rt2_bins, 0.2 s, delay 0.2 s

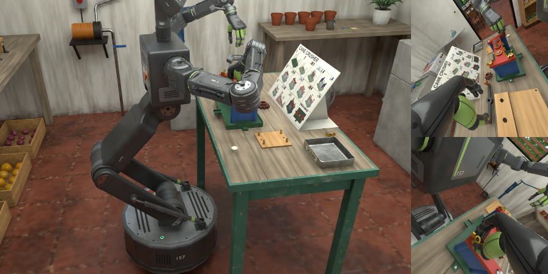R 289 -150 988, -1 -1 -100, -24 97 -1, 11, tips 14 34 124, 24 61 125, 6 59 125, -10 43 56, -22 42 51. L 437 264 1060, -1 0 -100, -28 96 0, 45, tips 15 -17 124, 24 -77 125, 6 -77 125, -10 -40 66, -21 -39 59. Base. Camera -245 -1541 1615, 24 83 -50, 96 -28 0

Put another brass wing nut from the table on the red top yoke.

0 128 128 128 128 128 128 197 128 122 128 128 134 128 128 135 128 128 128 128 128 128 128 128 128 128 128 128 128 134 128 128 128 128 128 128 128 128 128 128 128 128 128 128 128 128 128 128
